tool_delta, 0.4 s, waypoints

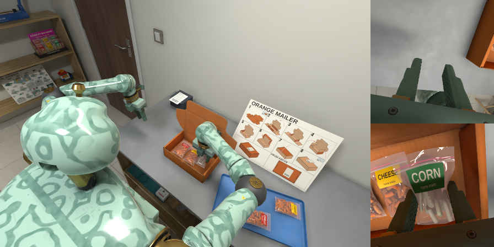R 112 771 527, 5 100 7, 79 0 -61, 41. L -210 659 693, 24 97 -4, 77 -21 -60, 30. Base. Camera 1657, 2 71 70, 100 -2 0

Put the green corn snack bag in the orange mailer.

R498500543501501501499 L500501500 B500500500
